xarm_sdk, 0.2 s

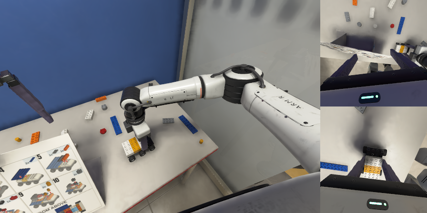R 429 -7 49, 0 1 -100, -96 -27 0, 63. L 378 270 311, 0 0 -100, 50 -86 0, 128. Base. Head -15 47. Camera 145 -21 566, 66 -18 -73, -26 -97 0
right.set_servo_cartesian([428.5, -7.3, 49.0, 180.0, 0.3, -74.4])
right.set_gripper_position(416)
left.set_servo_cartesian([378.5, 269.6, 311.0, 179.8, 0.1, 30.1])
left.set_gripper_position(850)
base.move(0.0, 0.0, 0.0)
head.move(-15.0, 47.0)

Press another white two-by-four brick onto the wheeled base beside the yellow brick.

right.set_servo_cartesian([429.0, -9.5, 37.0, 180.0, 0.2, -74.4])
right.set_gripper_position(351)
left.set_servo_cartesian([379.9, 269.7, 310.5, 179.9, 0.2, 30.1])
base.move(0.1, 0.0, 0.0)
head.move(-14.9, 47.0)
